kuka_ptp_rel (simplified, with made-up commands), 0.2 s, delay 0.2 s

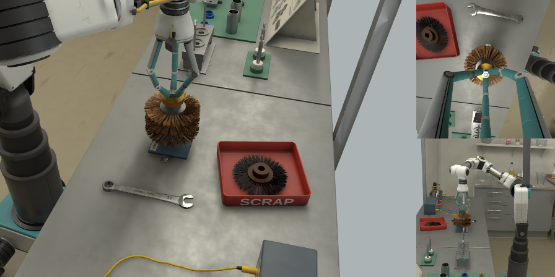R joints 122 23 -105 97 -65 83 83, 467 23 168, 0 1 -100, -98 22 0, 12, tips 0 -12 199, 11 6 199, -11 6 199. Torso joints 287. Base. Camera 764 -742 767, -19 72 -67, 95 32 7

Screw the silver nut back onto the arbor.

PTP_REL {A1 2.61, A2 -0.79, A3 -3.01, A4 0.19, A5 2.14, A6 -1.95, A7 21.65}
GRIP(0.0)
